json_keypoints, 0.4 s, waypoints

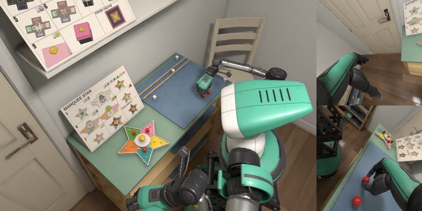R 235 -437 51, 0 0 -100, 51 86 0, 9, tips 15 29 124, 16 61 125, 6 44 72, -10 40 64, -21 39 58. L 382 371 427, 0 0 -100, -99 -16 0, 96, tips 15 12 123, 21 -106 124, 4 -106 125, -13 -107 122, -28 -104 102. Base. Camera 317 569 1158, 13 -61 -78, -98 -20 0
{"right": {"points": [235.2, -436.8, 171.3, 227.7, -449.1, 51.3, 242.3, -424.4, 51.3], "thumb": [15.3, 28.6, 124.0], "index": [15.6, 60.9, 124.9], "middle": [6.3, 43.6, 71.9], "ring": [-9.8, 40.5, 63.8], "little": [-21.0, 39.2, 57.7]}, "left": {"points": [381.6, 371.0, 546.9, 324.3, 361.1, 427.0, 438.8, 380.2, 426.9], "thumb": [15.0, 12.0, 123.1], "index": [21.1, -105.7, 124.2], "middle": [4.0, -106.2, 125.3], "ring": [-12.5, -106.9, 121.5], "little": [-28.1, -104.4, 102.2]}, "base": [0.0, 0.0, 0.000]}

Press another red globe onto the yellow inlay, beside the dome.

{"right": {"points": [273.5, -399.1, 225.3, 268.1, -407.6, 105.3, 278.3, -390.4, 105.3], "thumb": [16.3, 38.9, 121.2], "index": [17.4, 51.2, 122.4], "middle": [6.3, 43.7, 67.4], "ring": [-9.8, 40.5, 59.3], "little": [-20.8, 39.9, 54.1]}, "left": {"points": [381.5, 371.2, 546.9, 324.3, 361.4, 427.0, 438.7, 380.4, 426.8]}, "base": [-0.1, 0.0, 0.000]}
